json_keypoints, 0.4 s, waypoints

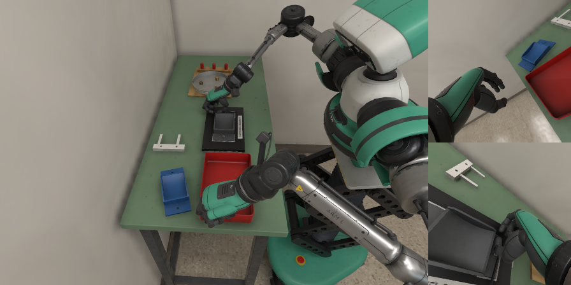R 512 -215 28, 1 0 -100, 100 -9 1, 5, tips 17 32 106, 18 62 108, 6 44 74, -10 41 66, -21 39 60. L 464 332 169, 0 1 -100, -100 1 0, 21, tips 15 -29 124, 24 -65 125, 6 -64 125, -10 -40 66, -22 -39 60. Base. Camera 448 622 695, 6 -70 -71, -100 -7 -2
{"right": {"points": [511.7, -215.8, 148.4, 499.9, -214.1, 28.3, 525.0, -216.4, 28.5], "thumb": [17.5, 32.3, 106.2], "index": [18.3, 61.6, 107.8], "middle": [6.3, 43.6, 74.4], "ring": [-9.9, 40.6, 66.4], "little": [-21.4, 39.0, 60.1]}, "left": {"points": [464.2, 331.4, 288.5, 443.5, 332.2, 168.6, 484.5, 331.8, 168.5], "thumb": [15.1, -28.6, 124.3], "index": [23.8, -64.6, 125.2], "middle": [5.8, -64.5, 125.4], "ring": [-9.7, -39.7, 65.9], "little": [-21.7, -38.7, 59.9]}, "base": [0.0, 0.0, 0.000]}

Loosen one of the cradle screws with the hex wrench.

{"right": {"points": [511.3, -214.8, 145.5, 500.7, -213.1, 25.5, 523.4, -215.3, 25.6], "thumb": [17.2, 35.6, 106.0], "index": [18.3, 58.6, 107.8], "middle": [6.3, 43.6, 74.6], "ring": [-9.9, 40.6, 66.5], "little": [-21.0, 39.0, 60.4]}, "left": {"points": [464.2, 331.3, 288.6, 443.7, 332.1, 168.6, 484.4, 331.8, 168.5], "thumb": [15.3, -28.7, 124.3], "index": [23.8, -63.9, 125.2], "middle": [5.8, -64.7, 125.5], "ring": [-9.7, -39.8, 65.8], "little": [-21.6, -38.7, 59.8]}, "base": [0.1, 0.0, 0.000]}
